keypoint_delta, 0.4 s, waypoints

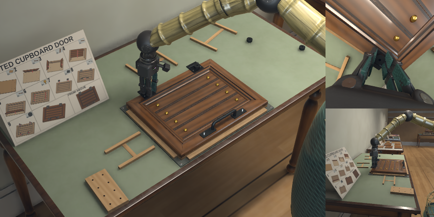R -47 1295 1419, -1 100 0, -50 0 -86, 24. Base. Camera 1361, 1 70 71, 100 -1 0

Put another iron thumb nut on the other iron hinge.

R499501500513500467491500534 B500500500
